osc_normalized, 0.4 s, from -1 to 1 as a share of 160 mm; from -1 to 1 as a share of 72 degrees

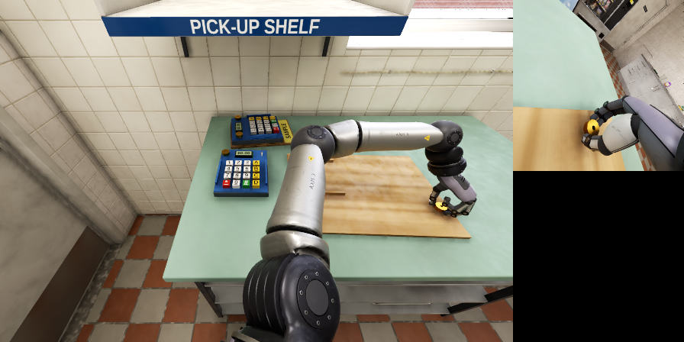R -244 -550 24, 0 0 -100, -90 43 0, 22, tips 13 21 104, 20 56 105, 5 56 106, -8 34 56. Base. Head -67 45. Camera 81 -78 459, 28 -65 -70, -92 -39 0

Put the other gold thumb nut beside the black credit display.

[0.000, 0.000, 0.000, 0.000, 0.000, 0.000, 0.91, 0.007, 0.104, -0.036, -0.005, -0.041, -0.017, -0.006, -0.042, -0.024, 0.000, -0.001, -0.022, 0.000, 0.000, 0.000, 0.000, 0.000]
